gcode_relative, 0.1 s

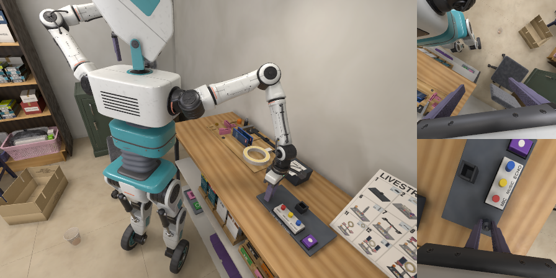R 74 -625 38, 0 0 -100, -89 45 0, 25. L 339 282 472, 0 0 -100, 0 100 0, 128. Base. Camera -567 -517 720, 79 25 -56, 35 -94 6

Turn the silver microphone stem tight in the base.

T1 G91 G1 X0.0 Y0.0 Z0.0 A0.0 B0.0 C0.0 S40.0
